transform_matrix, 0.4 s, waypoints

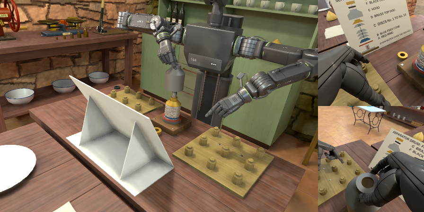R 466 1 1055, -17 50 -85, 95 32 0, 23, tips 12 14 104, 13 62 106, 5 37 53, -9 35 47, -18 35 43. L 498 217 919, -19 -50 -84, -94 35 0, 59, tips 13 9 104, 12 -88 104, 5 -37 62, -8 -34 55, -18 -33 50. Base. Camera 1342 441 1346, -78 -45 -45, -53 84 8
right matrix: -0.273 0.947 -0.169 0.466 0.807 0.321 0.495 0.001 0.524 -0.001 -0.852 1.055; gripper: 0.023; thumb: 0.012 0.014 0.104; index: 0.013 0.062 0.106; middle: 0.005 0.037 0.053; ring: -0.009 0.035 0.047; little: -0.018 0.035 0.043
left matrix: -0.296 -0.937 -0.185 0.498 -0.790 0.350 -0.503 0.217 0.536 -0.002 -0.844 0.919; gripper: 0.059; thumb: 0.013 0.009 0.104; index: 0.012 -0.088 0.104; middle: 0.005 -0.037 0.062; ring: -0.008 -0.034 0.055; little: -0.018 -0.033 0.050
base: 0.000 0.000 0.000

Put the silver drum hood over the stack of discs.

right matrix: -0.284 0.942 -0.180 0.461 0.799 0.337 0.499 0.006 0.530 -0.002 -0.848 1.036; gripper: 0.008; thumb: 0.016 0.035 0.099; index: 0.015 0.041 0.100; middle: 0.005 0.038 0.053
left matrix: -0.297 -0.937 -0.186 0.498 -0.791 0.350 -0.503 0.216 0.536 -0.002 -0.844 0.920; little: -0.017 -0.033 0.049
